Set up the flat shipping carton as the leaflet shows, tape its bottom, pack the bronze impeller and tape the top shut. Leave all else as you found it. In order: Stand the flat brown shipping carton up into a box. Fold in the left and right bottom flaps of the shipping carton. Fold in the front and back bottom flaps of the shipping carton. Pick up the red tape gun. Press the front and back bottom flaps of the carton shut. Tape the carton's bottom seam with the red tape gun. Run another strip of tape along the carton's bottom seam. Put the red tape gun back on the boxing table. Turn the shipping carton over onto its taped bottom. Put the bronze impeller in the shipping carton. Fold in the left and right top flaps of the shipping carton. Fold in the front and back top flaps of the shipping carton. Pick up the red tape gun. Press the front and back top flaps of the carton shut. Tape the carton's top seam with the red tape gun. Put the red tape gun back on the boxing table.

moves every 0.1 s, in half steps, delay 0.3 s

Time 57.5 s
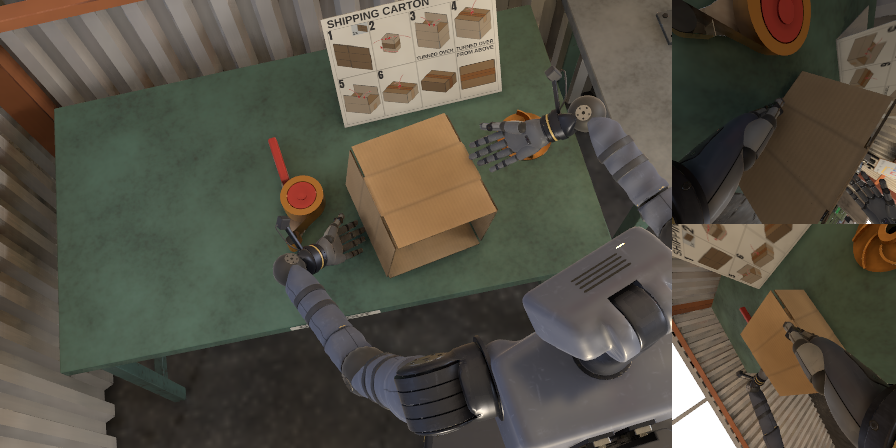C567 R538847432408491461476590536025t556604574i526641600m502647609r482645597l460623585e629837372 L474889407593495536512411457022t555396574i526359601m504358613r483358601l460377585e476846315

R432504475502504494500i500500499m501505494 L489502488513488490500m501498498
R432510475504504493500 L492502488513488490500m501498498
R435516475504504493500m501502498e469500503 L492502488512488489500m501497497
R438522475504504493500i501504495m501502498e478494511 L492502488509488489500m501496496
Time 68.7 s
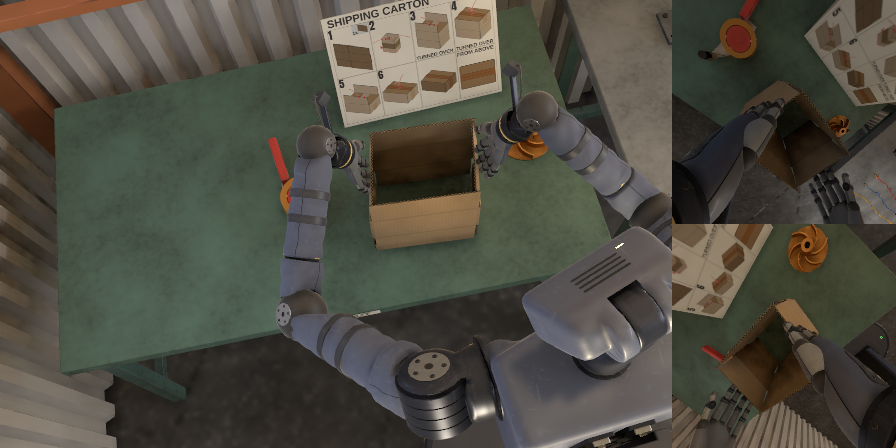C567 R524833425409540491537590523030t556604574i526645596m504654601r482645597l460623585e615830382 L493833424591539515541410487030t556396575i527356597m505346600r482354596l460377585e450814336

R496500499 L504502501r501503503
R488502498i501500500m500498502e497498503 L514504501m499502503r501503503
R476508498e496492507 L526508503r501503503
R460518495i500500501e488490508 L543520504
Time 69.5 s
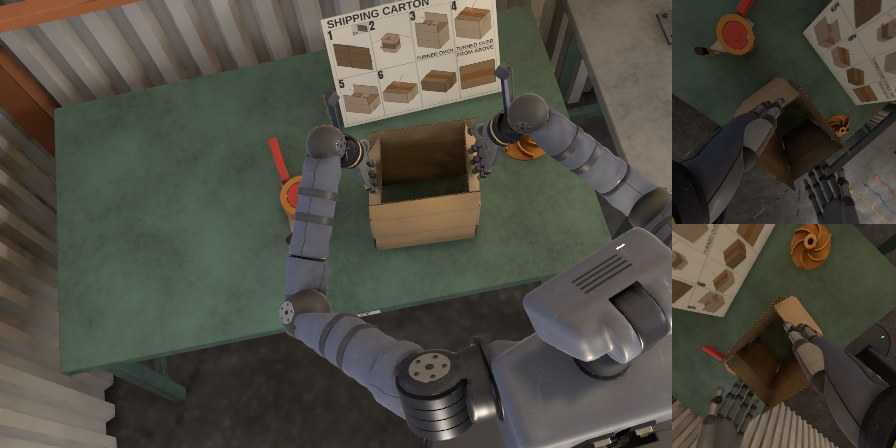C567 R519835424409540492537590523031t556604574i528645594m505656598r482645597l460623585e614828384 L498835424590540515542410488031t556396575i527356597m504345600r482354596l460377585e452815337

R480572499498502499500m498495506e491520480 L522572502500500500500r500499499e515524491
R493572499499502494500m498494507e496518483 L507574501499498504500r499498498
R503568500500502490500e499512489 L496566502497496510500m499501500
R513562500501504486500 L487560500496496515500
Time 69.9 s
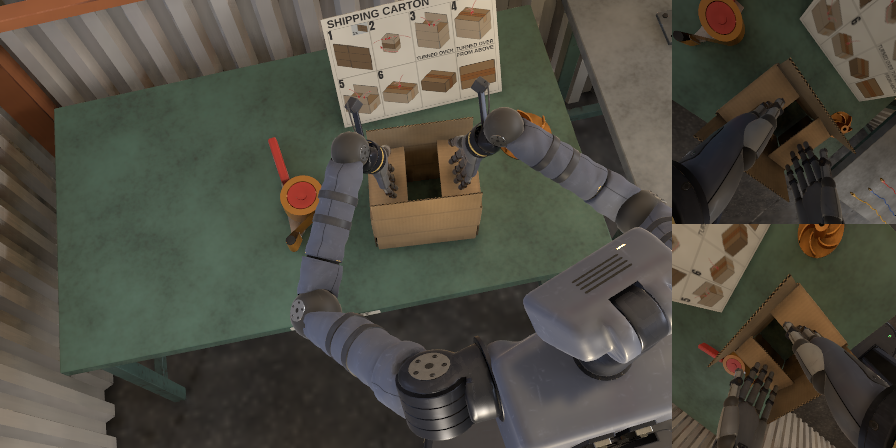C567 R510845424409541491538589524030t556604574i527643597m505655599r482645597l460623585e608829382 L507845425590541515543411487030t556396575i527356597m505347602r483357600l460377585e456819337

R520552504503504484500 L483552499497496516500m498499497
R523544503503504484500m501503497r500502498 L478544498499496514500m499497495r500497496
R526536503503504487500m501504496 L476534498500498513500m499496493r500499498
R526526503503502490500m501503497 L476524498500498510500m500495494
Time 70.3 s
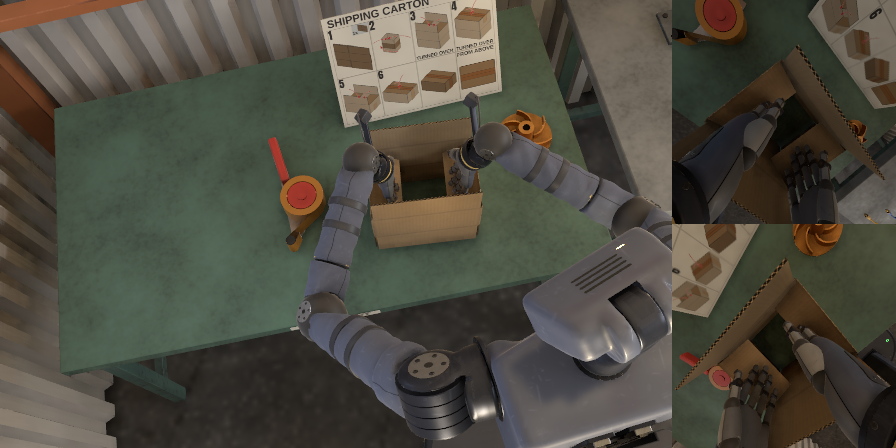C567 R510859424413548493545586523027t556604574i527644597m503649606r483643599l460623585e607831380 L507859425586548516550414489027t556396575i527356597m505352609r482356599l460377585e458822337

R520518504501500493500 L480516499499498507500r499498497
R513510503501500496500m501502498r499504495 L487510500499498504500m500496495
Rr499504494 Lm500495494r499499499
Rm500500499r499505494 L494502501m500495494
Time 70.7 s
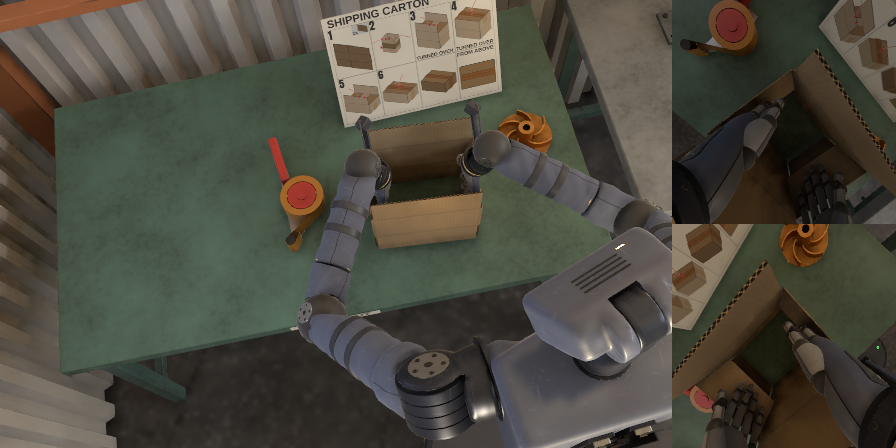C567 R515866424417556496554581524028t556604574i527644597m504652604r483643600l460623585e608832379 L503866425581556517558419490028t556396575i527357597m504351607r483356599l460377585e458823336

R507504504m500501498r499503496 Lm500494493
Rm500500499r499503495 Lm500494493
Rm500503497r499503495 Lm500494493
Rm500503497r499503495 Lm499494493
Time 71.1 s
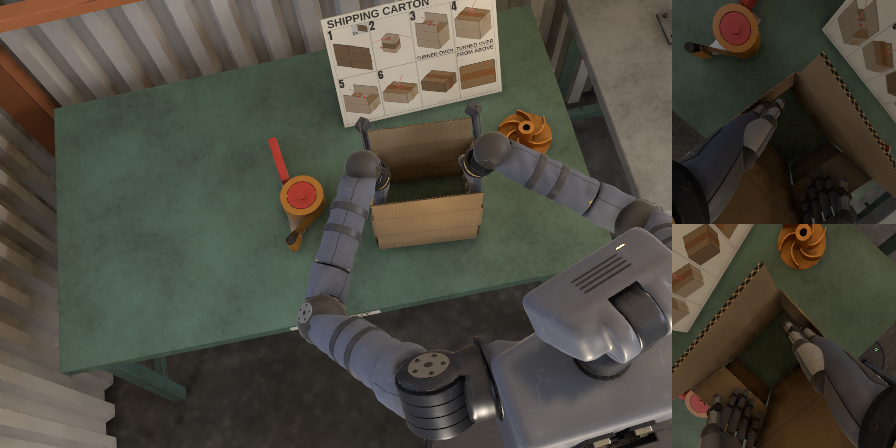C567 R516867424418558497555580524029t556604574i527644597m505653603r483644599l460623585e609832379 L502868425580558517559420491029t556396575i527356597m505350605r482355597l460377585e458823336

Rr499504495 Lm499495493
hold
Rm500499501r499503496
R507502504r499504495 L492500501m499494492
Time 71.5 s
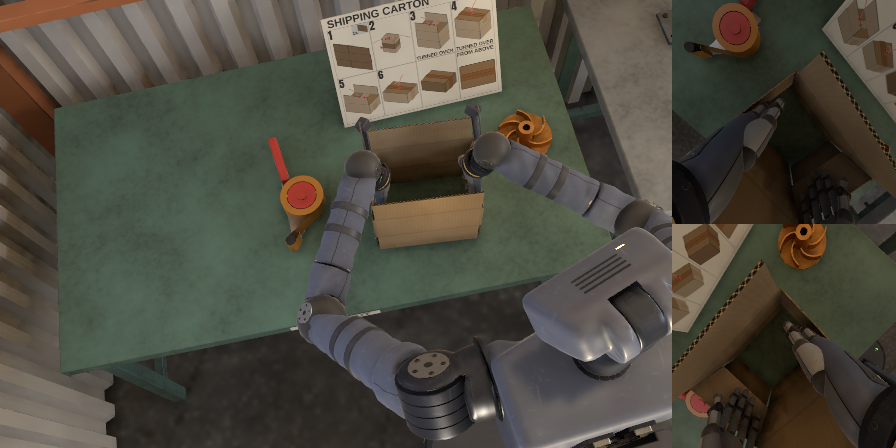C567 R516867424418557497555580524030t556604574i527644597m505654601r483643599l460623585e609832379 L502868425580557517559420491030t556396575i527356597m505347603r482355597l460377585e458823336

R502498501500500500500 L494496501500500500500
R494490501497500503500 L502488501500500497500
R483474499497498510500r499504494 L514472501500502490500
R476456498497496516500 L524454502503504484500m501496495
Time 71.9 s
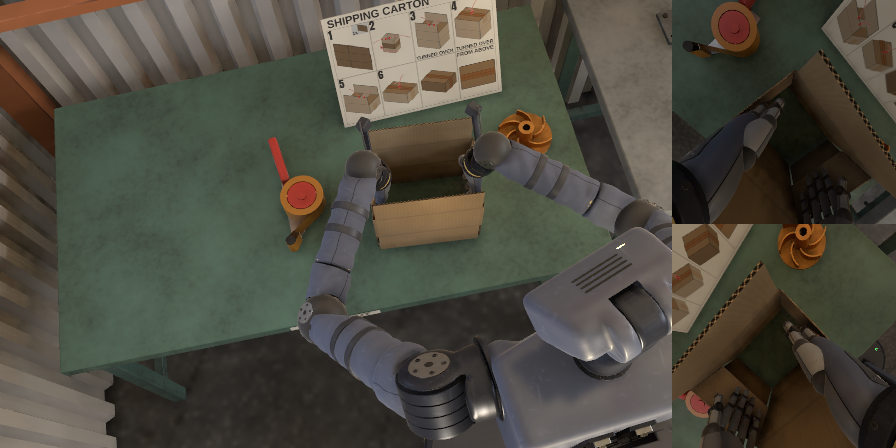C567 R516867424418557497555580524029t556604574i527644597m505653602r483642600l460623585e609832379 L502868425580557517559420491030t556396575i527356597m504347603r482355597l460377585e458823336

R478438495499494523500r499503496 L524436499505504478500m501496495
R487422494500496526500 L515420497508506475500m501497496
R501412493505498522500m500501499e523496506 L500410490512506479500m501499498
R512402492512502517500r501500502e528492510 L489402485517504486500
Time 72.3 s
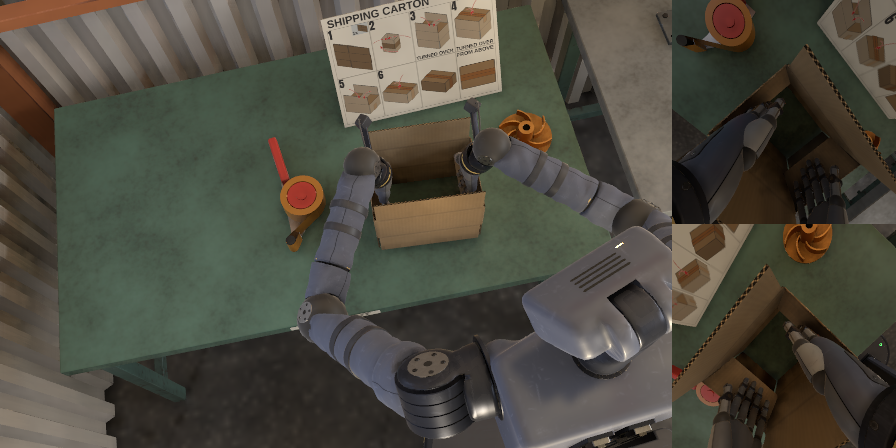C567 R512862424415552495549584523029t556604574i527644597m505653603r482646595l460623585e607832379 L505863425584551516553416490031t556396575i527356597m503344598r482355597l460377585e458823336

R522396489518506512500r501498504e528492510 L480396481519502492500m500504506
R526400488519504508500r501497505e524490512 L477400478521504497500m500505507
R523416491519498505500e517484517 L481414476521508499500
R515436497517492501500r500499501 L486438476517514504500
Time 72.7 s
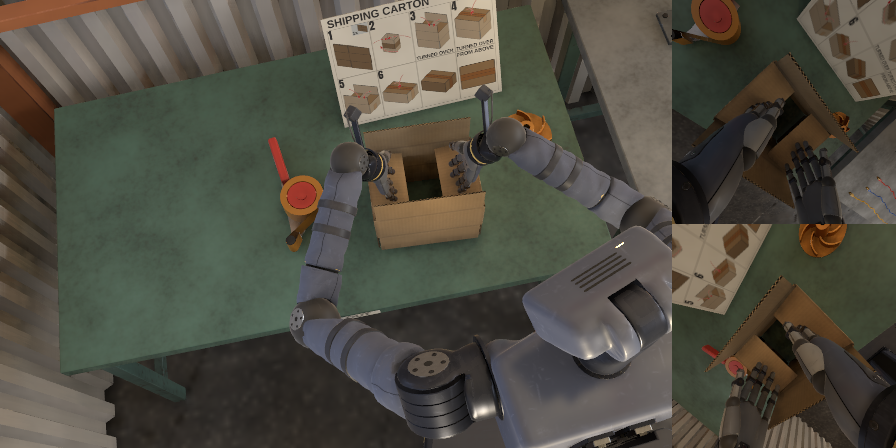C567 R512844423407538496535589527029t556604574i527644597m505654602r481648592l460623585e612831380 L506844424591537517540410481033t556397575i527356597m505342595r482355597l460377585e454821333

R508466506512482495500r500499501 L493468476512522510500
R501490511512474489500 L500492474511528515500
R497504513511468486500r500499500 L504506473510532516500
R495506512510468485500 L504510470509532518500
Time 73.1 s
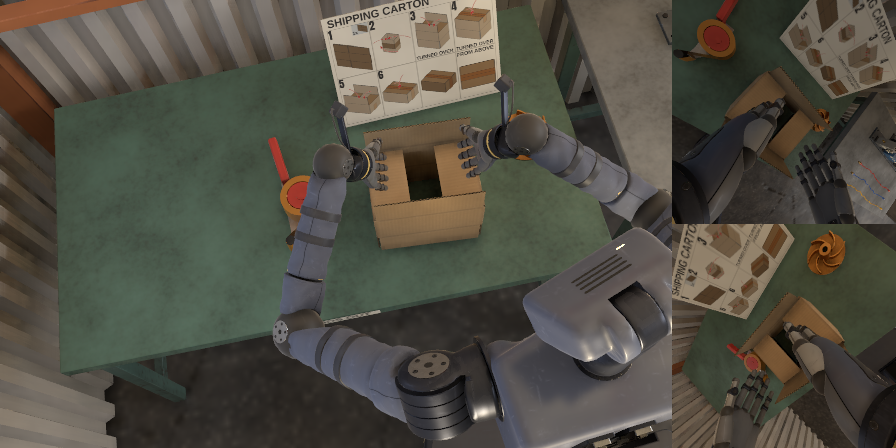C567 R516825421406535501532586540030t556604574i527644597m505654602r482645597l460623585e615828383 L502825418592535517539414466030t556397575i527356597m505346601r482355597l460377585e448817329

R497506510510468485500r500499500 L505508468510532519500
R497506510510468485500r500504495 L505508468510532519500
R497506510511468483500 L507508469510532519500
R494506511511468483500 L507508469509532520500
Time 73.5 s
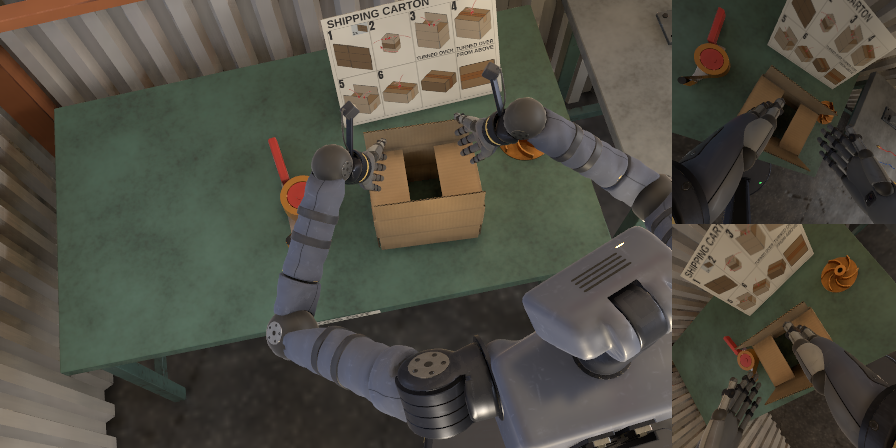C567 R516825423412544484530579553030t556604574i527644597m505654602r483641602l460623585e615823388 L502825412589545500539422451030t556396575i527356597m505346602r482355597l460377585e446815328

R494506511510468485500 L507508469509532520500
R495506509510468485500 L507508469510532519500
R495504509510468485500 L507508469509532518500
R495504509511468483500 L507508469509530518500
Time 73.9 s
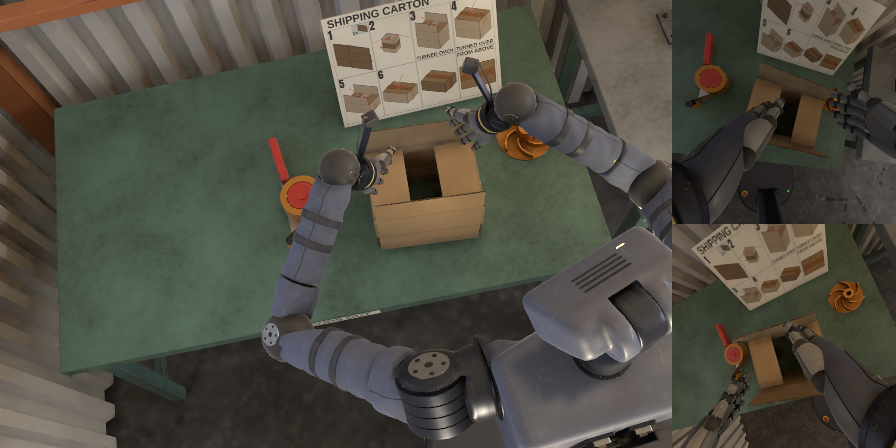C567 R516827425424556468525571566030t556604574i527644597m505654602r483642602l460623585e613816392 L503828405580558484536432436030t556396575i527356597m505346602r482355597l460377585e444813327

R495506509511468483500 L508508468510530519500
R494506511510468485500 L508510468509532520500
R494506511510468485500 L508508468509532520500
R494506508511468483500 L508508468510532519500
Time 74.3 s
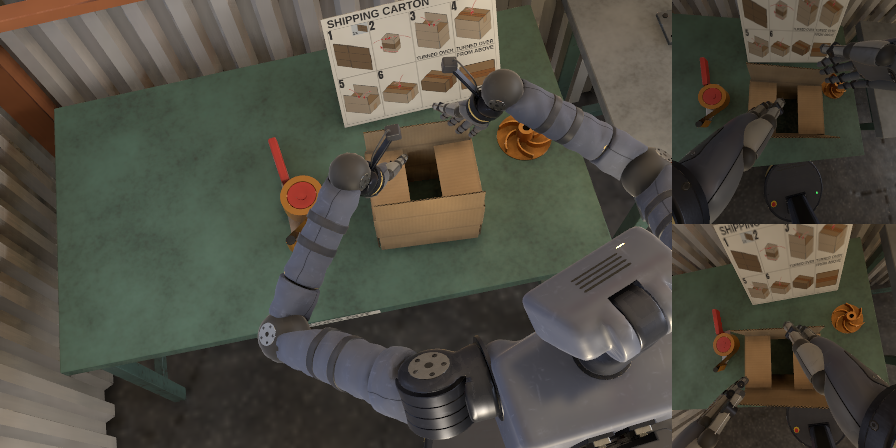C567 R515828426440567456515564575030t556604574i527644597m505654602r483642602l460623585e608810395 L504830398566569472529442424030t556397575i527356597m505346602r482355597l460377585e443812326

R494506508511468483500 L508508468510532519500
R492506506510468485500 L510510466509532518500
R494506508511468486500 L510510466509532518500
R494506508511468486500 L510510466509532520500
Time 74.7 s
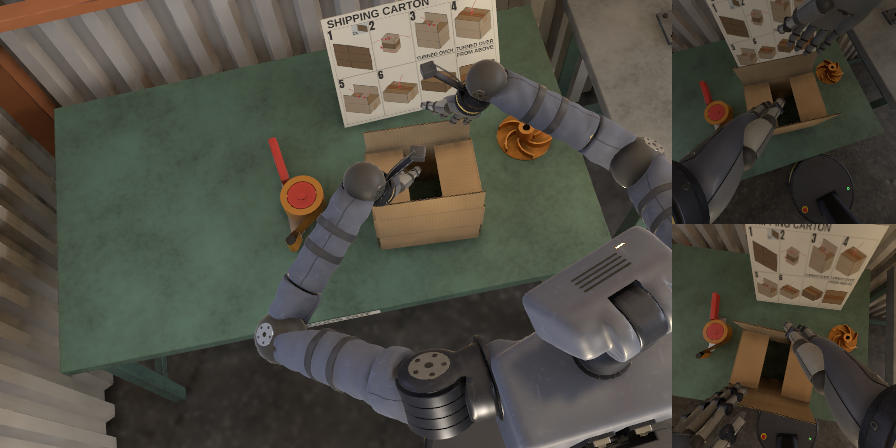C567 R515830428460576449503557582030t556604574i527644597m505654602r483642601l460623585e603804397 L505832390548580464517451414030t556397575i527356597m505346602r482355597l460377585e441810325

R495508506511468483500 L510508466509530520500
R493508505511468483500 L508508465509530518500
R493508505510470485500 L508510465509532518500
R493508505511470486500e474474500 L508512465509532518500
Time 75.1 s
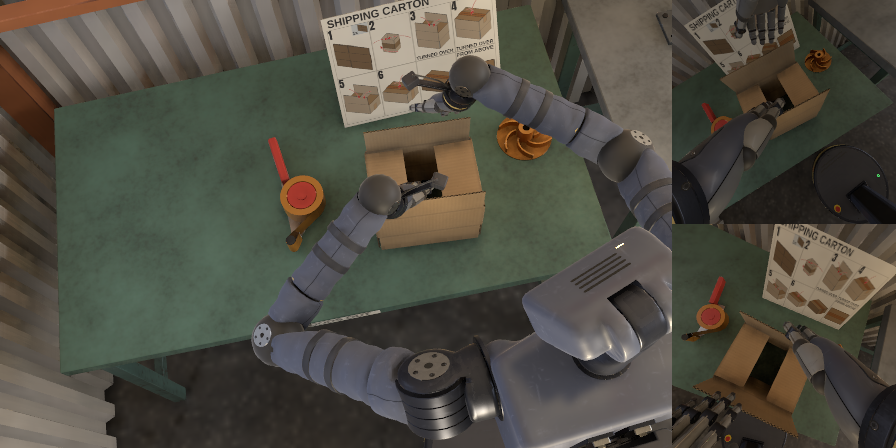C567 R514832430482583448489551585030t556604574i527644597m505654602r483642601l460623585e596798398 L505835383527588461502459409030t556396575i527356597m505346602r482355597l460377585e440810324

R495510503511470486500e479470501 L508514468509530518500
R497518500510474488500e486474501 L508522475507526516500
R496536492506482492500e496486502 L506538489505518512500
R500550482504490495500e507498504 L503550505505510507500
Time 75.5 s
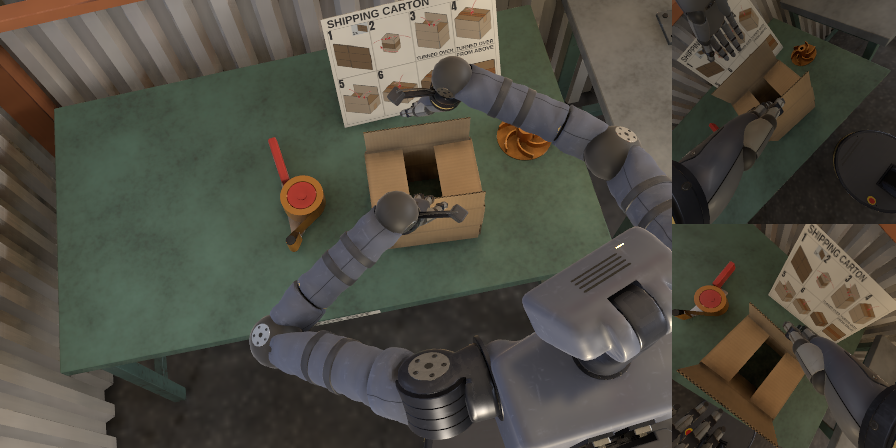C567 R514834431504588452475547585030t556604574i527644597m505654602r483642601l460623585e590793398 L506837376505593464486465407030t556397575i527356597m505346602r482355597l460377585e440809323

R504548467501496498500e518506507 L499550523504502501500
R505540453 L501546537506498499500
R507528441 L502536548510494498500
R508524437i500498503 L501532552513492497500r500499499
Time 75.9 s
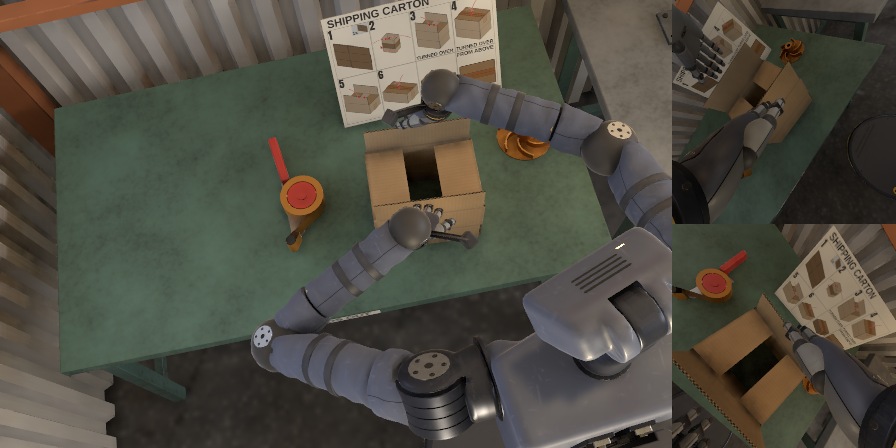C567 R513841430517589458466545583030t556604574i527644597m505654602r483642601l460623585e588789398 L507845373492595469476468408030t556397575i527356597m505346602r482355597l460377585e440811322

R507530438r500503496 L500540554515490497500m499498498e510514503
R503536446 L501552550515490497500m498497496
R503546456r500502496 L503560541514490496500m498496495
R502550466i502496505m501497503r500502496 L503560531513490497500m497495494
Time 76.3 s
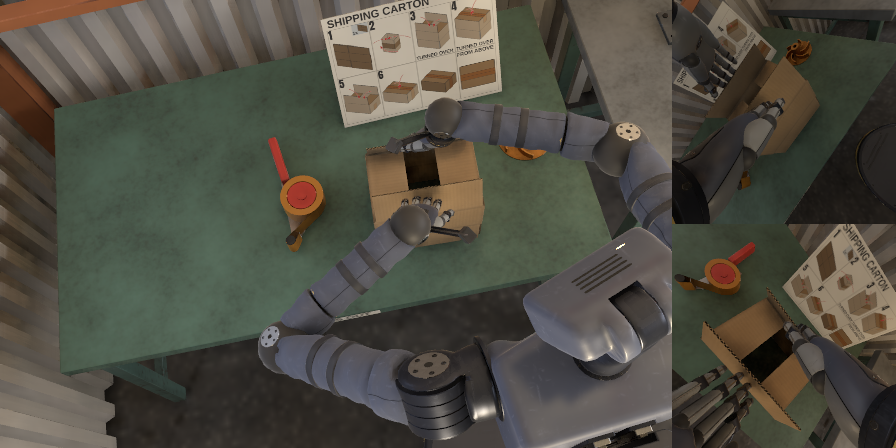C567 R515848419517590460466544583031t556604574i526647592m505654602r483643600l460623585e594793399 L507853382494597475478474406029t556397575i527356597m506349605r482356598l460377585e443815322

R501550477i502496505r500502495 L503558518511490499500m497496496
R500544487m502495505e495516493 L504552511508492499500m498498498
R499532494i501497503m502495506r500501497 L501538506m498499499
Ri500499500m503496505r500501500 L497518503
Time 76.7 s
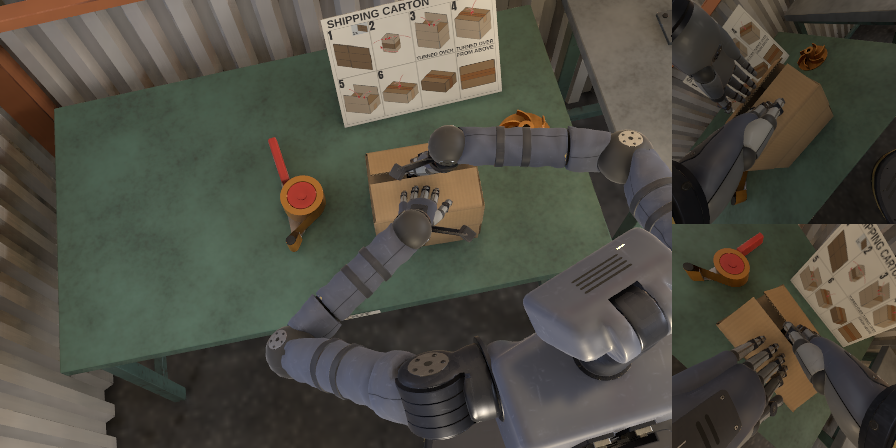C567 R515856410516590460466543584032t556604574i526645595m503657598r482643600l460623585e596799398 L508864391498599486484486402030t556397575i527356597m505347602r482355597l460377585e445820320

R499494504i499501498m504495506r500500502 L497492497493500499500m499501501
R498474512m504495507 L495466491489504501500
R497452523m504494507 L492440481483508502500
R495440535m503494507 L491424470480510502500m500504506
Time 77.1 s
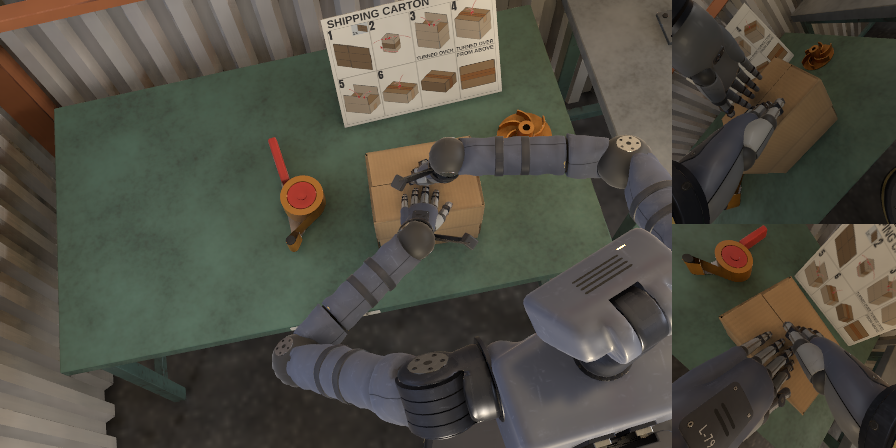C567 R515861408517590460466543584030t556604574i528641599m502657596r482646595l460623585e597801397 L509871393499600492487491401032t556396575i527356597m504343597r482355597l460377585e447823318

R493432546m502494506 L494418457480510502500m500505507
R493428549m501495505 L497414453482508503500
R496416536m499501499 L499408463487506503500m501501501
R499416520m498504496 L499412479
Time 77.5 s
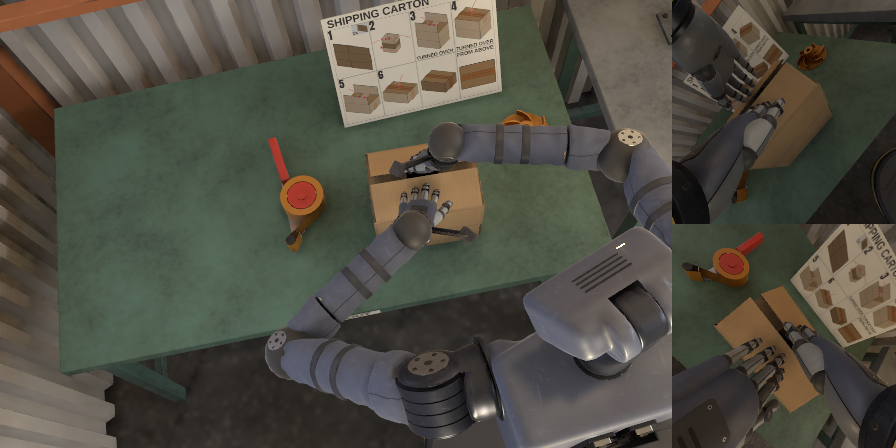C567 R515852413517590459466544583028t556604574i527643597m506652603r482645597l460623585e596797398 L508860389497599483482483403032t556397575i527356597m503344598r482355597l460377585e444818320

R501436508m498505495e495462506 L500432490
R502460501e499474504 L501456496497500500500
R500482500e500484503 L500480500
Re497498500 L500494500
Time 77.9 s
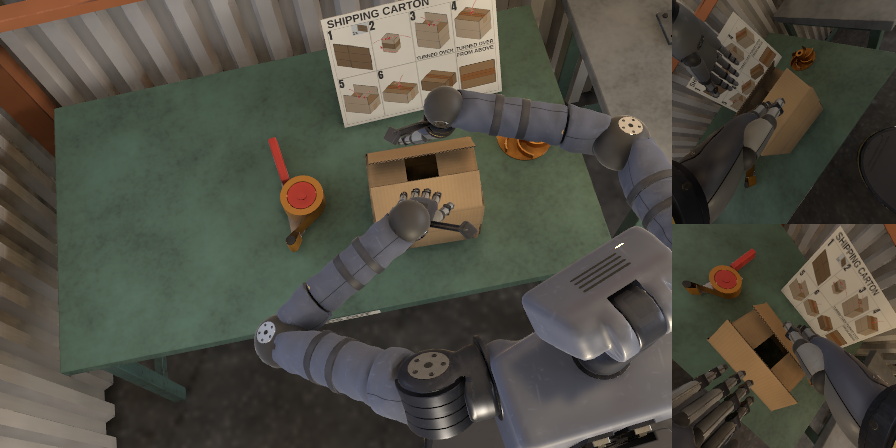C567 R514836420517589459465545582028t556604574i527643597m506651605r482645597l460623585e593788400 L507842381495597476479475406030t556397575i527356597m504347602r482355597l460377585e441811324

hold
hold
hold
hold
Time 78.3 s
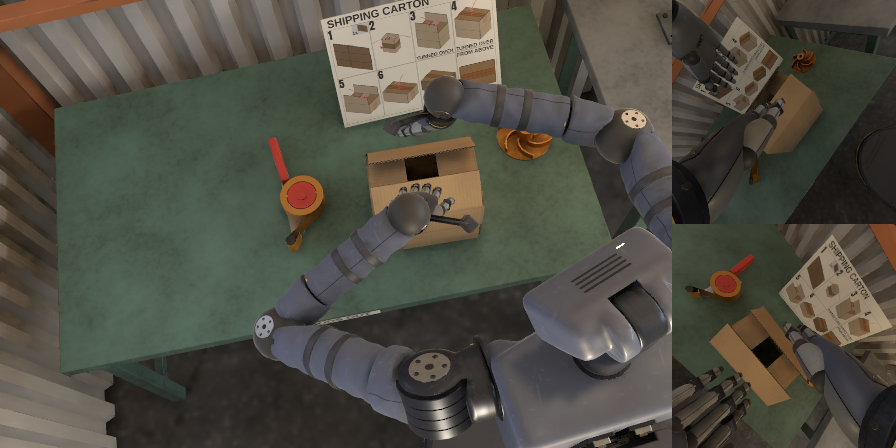C567 R514830421517589459465545582029t556604574i527643597m505653602r482645597l460623585e593784401 L507836381494597475479474406030t556397575i527356597m504347602r482355597l460377585e441809327

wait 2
Lt501500500
L501500498t518513505i499503503m500502501r500501501
Lt530543520i497507506m500507504r501503502l501500500
Lt518577535i495508507m500512505r503505503l504499499
Lt480599536i496510507m500516504r505510505l507498499
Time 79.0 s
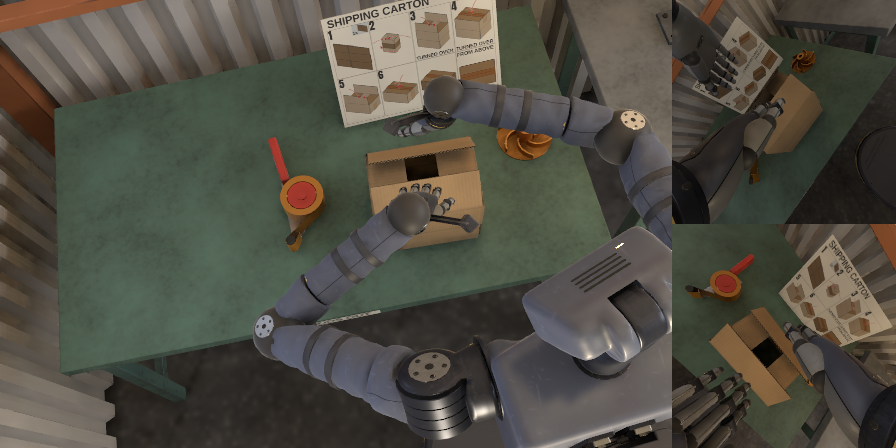C567 R514831421517589459465545582029t556604574i527643597m505653602r482645597l460623585e593784400 L507836380494597474479474406030t557397575i527356597m504347602r482355597l460377585e441808327

Lt437598516i497508505m500515502r504511505l507498498
Lt442566500l505499499
Lt463532491
Lt485514492
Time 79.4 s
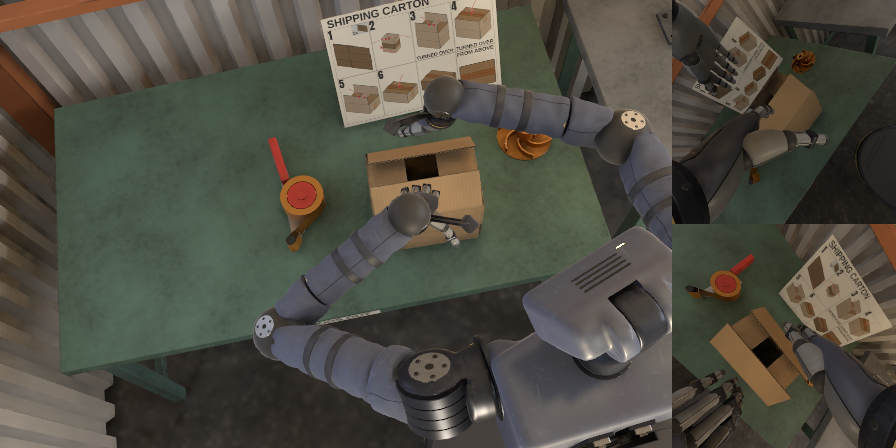C567 R514831421517589459465545582029t556604574i527643597m505653602r482645597l460623585e593785400 L507836380494597474478474406096t569485615i522367606m504363609r486364602l466376584e441809327

Lt493506494
Rt501499500
Rt520484507i499498503m500498502r500499500 Lt497501498
Rt530453522i497493506m500495503r502497502l502500500 Lt499500499
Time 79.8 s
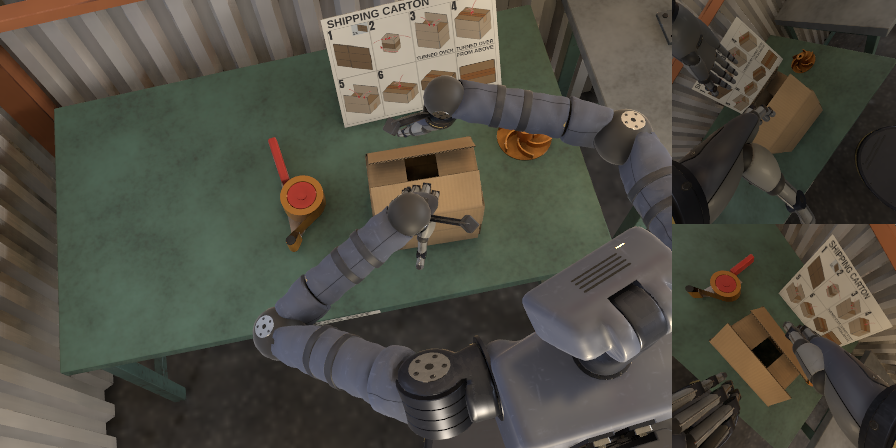C567 R514831421517589459465545582029t556604574i527643597m505653602r482645597l460623585e593785400 L507836380494597474478474406096t518534609i521370607m504369609r487369605l469375584e441809327

Rt516420537i495489509m499484506r503495503l505501500
Rt475400535i495489507m499480504r504490505l507501499
Rt434403513r504489505l507502499
Rt442439499l505501499
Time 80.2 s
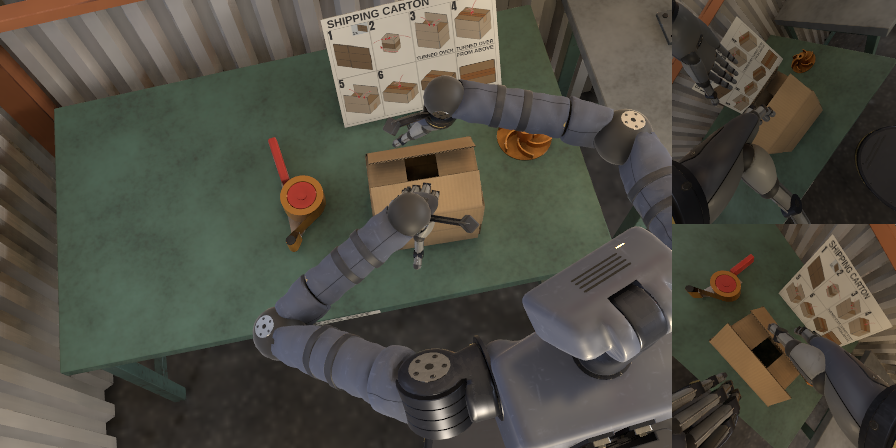C567 R514831421517589459465545582052t580577588i525638602m505649605r483643599l461623585e593785400 L507836380494597474479474406096t515536606i521370607m504369609r487369605l469375584e441809327

Rt463468488r501497501
Rt487488492
Rt496494494
Rt497498497
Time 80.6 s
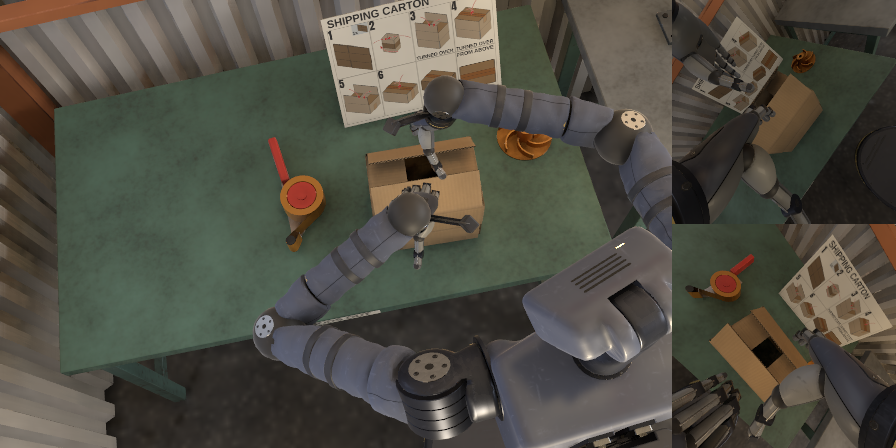C567 R514831421517589459465545582096t523472613i521630607m504631608r488631605l468625583e593785400 L507836380494597474479474406096t515536606i521370607m504369609r487369605l469375584e441809327

R503500500t499500499 L500498500
R507500501501504498500 L498496499498498496500
R513500503503510500500 L498490499496498489500
R522502508506516502500 L494482498495496481500
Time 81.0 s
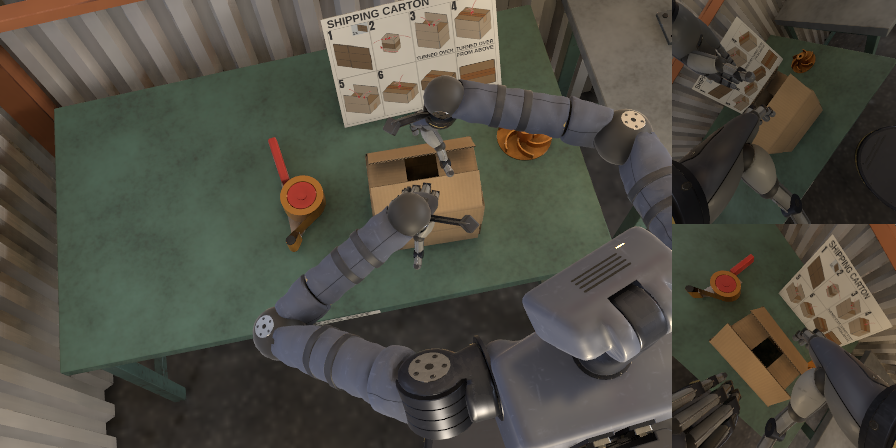C567 R514831421517589459465545582096t515464606i521630607m504631608r488631605l469625583e593785400 L507836380494597474479474406096t515536606i521370607m504369609r487369605l469375584e441809327

R532502511509522502500 L491476498493496474500
R541504510512526502500 L491472498493494468500e478486464
R545504511512530502500 L491470495492494465500
R547504513510532503500 L489468494491492464500
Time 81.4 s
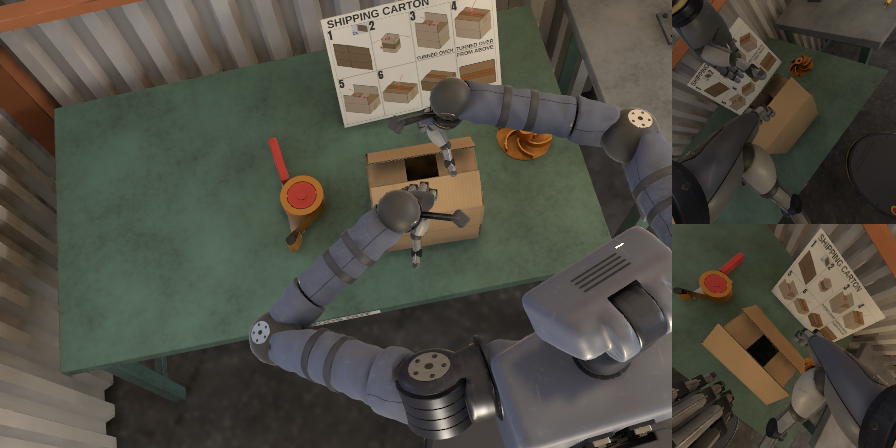C567 R518831422513591460473542587096t515464606i521630607m504631608r488631605l469625583e596785401 L506833380505596472478473406096t515536606i521370607m504369609r487369605l469375584e440808324

R544504513510532503500e542502506 L491468495489492463500
R544504513512530502500e540500505 L491468498489494463500
R545504514512530502500e539502503 L490470497491494464500
R545504514510530500500 L491472495491494464500
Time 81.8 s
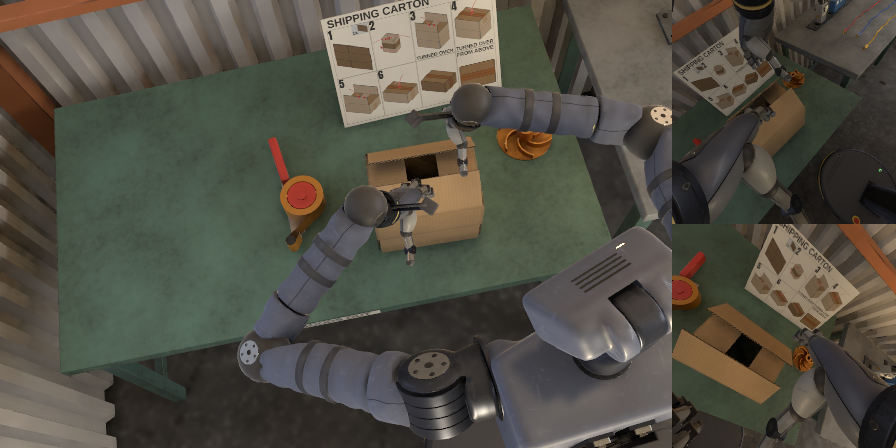C567 R527832425503594466492534594096t515464606i521630607m504631608r488631605l469625583e606787403 L506826379530589466475473407096t515536606i521370607m504369609r487369605l469375584e435805317

R544504513510530500500 L491470495491492464500
R545504511512532502500 L491470495489492463500
R545504511512532502500 L491472495489494463500
R545504511512530502500 L491472495491494464500
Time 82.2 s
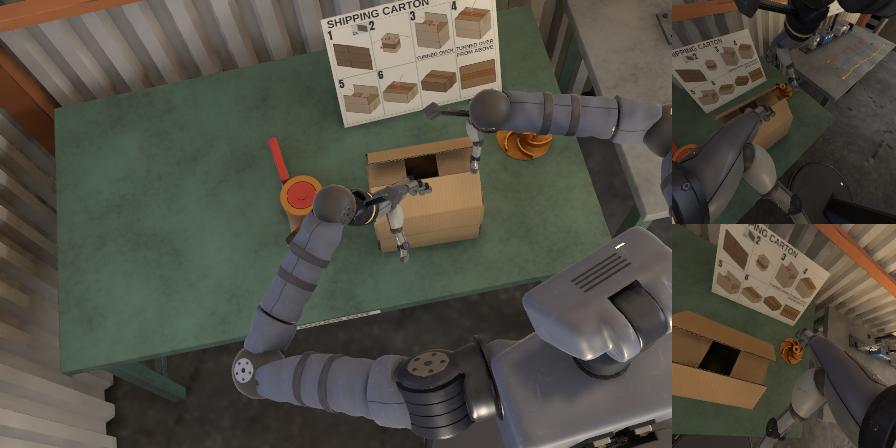C567 R536833428495597474514526596096t515464606i521630607m504631608r488631605l469625583e614787403 L505819378554575462472473408096t515536606i521370607m504369609r487369605l469375584e433805310

R544506513512530502500 L492472494491494464500
R544506513512530502500 L494472495491494464500
R544504513512530502500 L494474495489494463500
R542504512510532503500e525500498 L494472495489492463500
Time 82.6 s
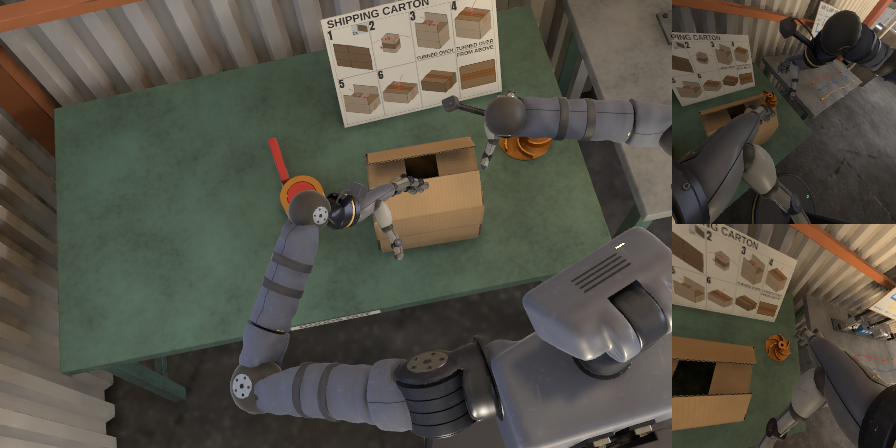C567 R545834430489598485535518592096t515464606i521630607m504631608r488631605l469625583e621789403 L503812377574555460470474408096t515536606i521370607m504369609r487369605l469375584e433806304

R544506510510532503500e523498498 L494472495491492464500
R542504512512530502500e524490499 L494472495491494464500
R544504513512530502500e523482501 L495474493491494464500
R544504513512532502500e520478501 L495474493489494463500
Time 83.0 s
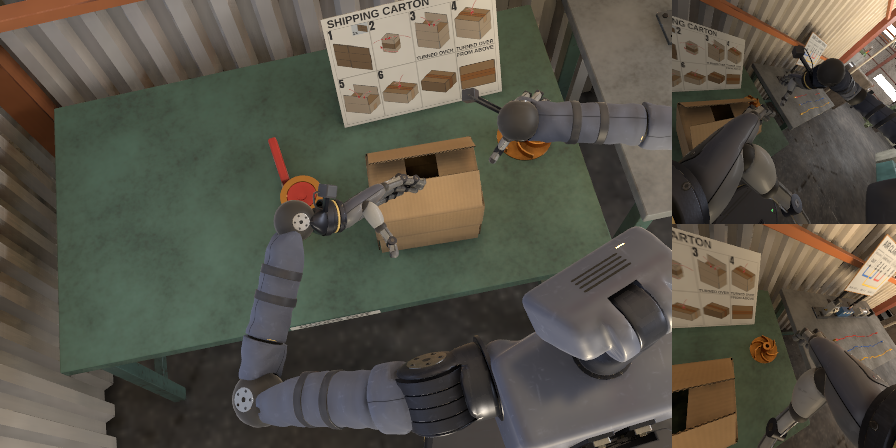C567 R555835433484599497556512582096t515464606i521630607m504631608r488631605l469625583e627791402 L502805376587530461468476409096t515536606i521370607m504369609r487369605l469375584e433808298

R545504511512532502500e518482500 L495474493491494461500
R542504512512530502500e517492498 L495474493492494462500
R542506512512530502500 L498474493491494464500
R542506512510530500500 L498472493489494463500e527538480
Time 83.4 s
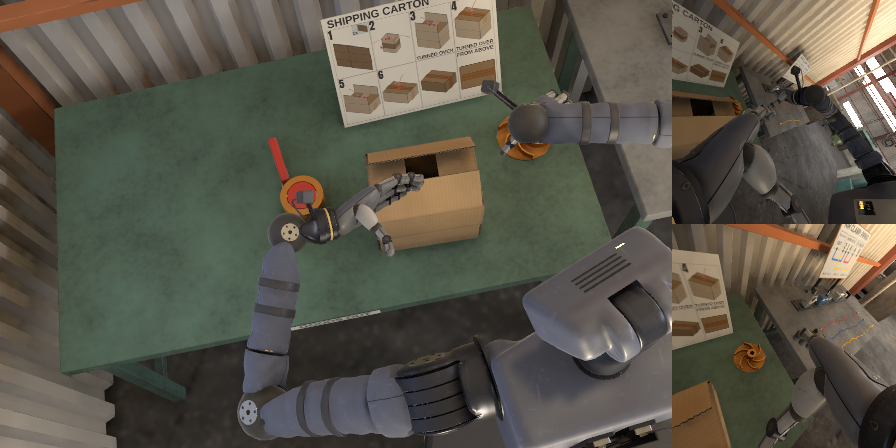C567 R564836436484598509573506568096t515464606i521630607m504631608r488631605l469625583e632788402 L501798375593502464466478409096t515536606i521370607m504369609r487369605l469375584e435812293

R542504512512532502500 L498472493489494463500e541556482
R544504513512532502500 L498472493491494464500e554568485
R541506510510530503500 L498474493492494465500e559568489
R535506511509526502500 L499476494493494468500e557558490
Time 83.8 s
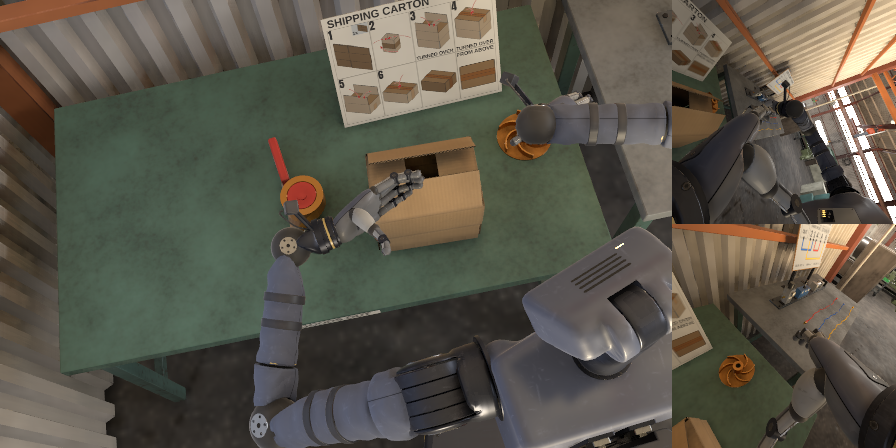C567 R573837439486597521587502550096t515464606i521630607m504631608r488631605l469625583e636787401 L501791374592474470464481409096t515536606i521370607m504369609r487369605l469375584e439818289

R529504509507522501500 L501482496493496474500e549546494
R519502505506514499500 L500488497496498483500e537532499
R510502503504508501500 L498492499498498490500e523520501
L498496499e510510500
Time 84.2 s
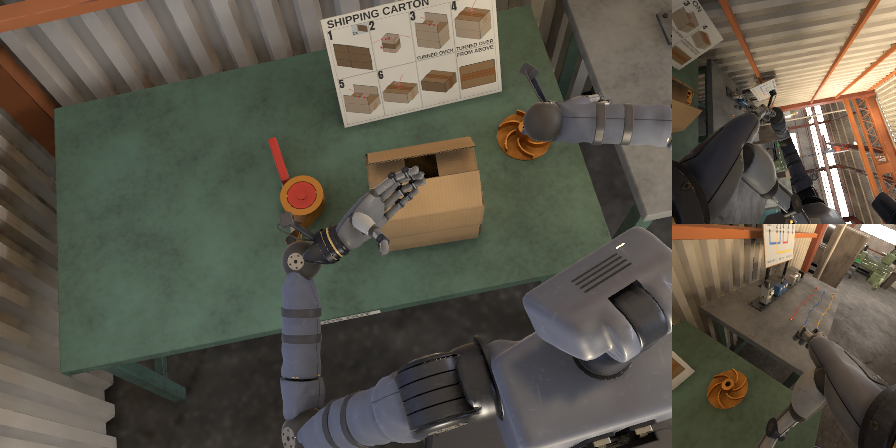C567 R582838442490595531595500531096t515464606i521630607m504631608r488631605l469625583e639789400 L500785373584451476464483408096t515536606i521370607m504369609r487369605l469375584e450832286

hold
hold
hold
B500500501
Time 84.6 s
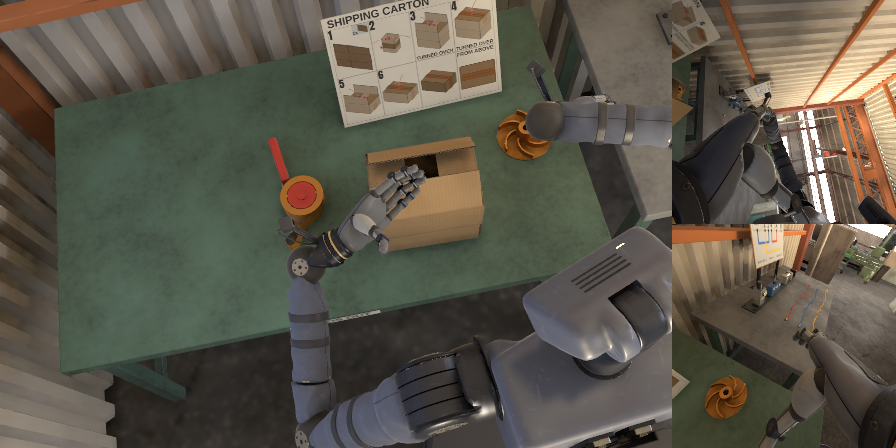C567 R584838442491594534597500525096t515464606i521630607m504631608r488631605l469625583e639790399 L500783372581446478464484408096t515536606i521370607m504369609r487369605l469375584e456837285

B500500507
B500500518
B500500529
B500500539
R496500499 L497500497 B500500549
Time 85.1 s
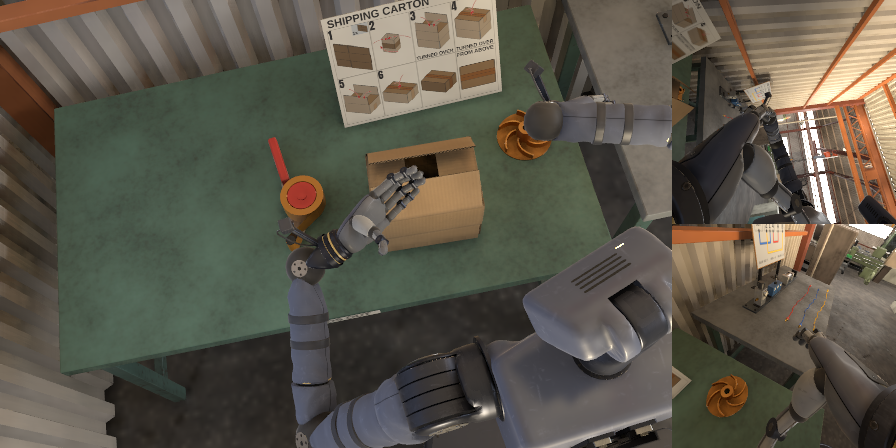C567 R582838443491594533596500527096t515464606i521630607m504631608r488631605l469625583e639790400 L499783372581446479466484407096t515536606i521370607m504369609r487369605l469375584e456837285

L497500497 B500500557
B500500564
R498498499 B500500570
B499500575
